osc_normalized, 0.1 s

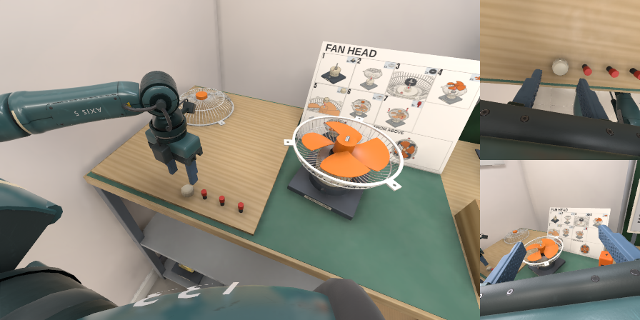R 336 -330 1255, 86 50 -7, 50 -86 8, 110. L 380 297 945, 1 -1 -100, -14 -99 1, 54. Base. Head 23 45. Camera 105 32 1343, 66 28 -70, 39 -92 0

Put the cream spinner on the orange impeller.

[0.000, 0.000, 0.000, 0.000, 0.000, 0.000, -1.00, -0.001, 0.001, -0.029, 0.000, 0.000, 0.000, 0.02, 0.000, 0.000, 0.000, 0.000, 0.000]
